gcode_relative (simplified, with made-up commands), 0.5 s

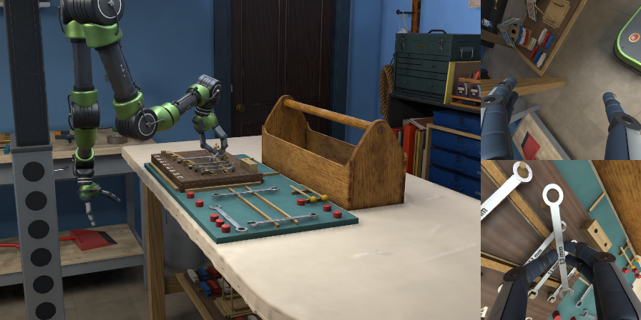R 519 11 1070, 38 -18 -91, 70 -59 41, 6, tips 0 -12 145, 12 11 147, -12 12 146. L 161 452 744, 54 2 -84, -74 -47 -49, 126, tips 0 75 145, 12 -74 147, -12 -74 147. Base. Camera -150 -1919 1528, 35 91 -23, 93 -36 0

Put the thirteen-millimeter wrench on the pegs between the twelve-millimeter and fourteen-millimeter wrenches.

T1 G91 G1 X-19.6 Y40.8 Z-6.5 A6.1 B10.9 C-33.0 S0.0
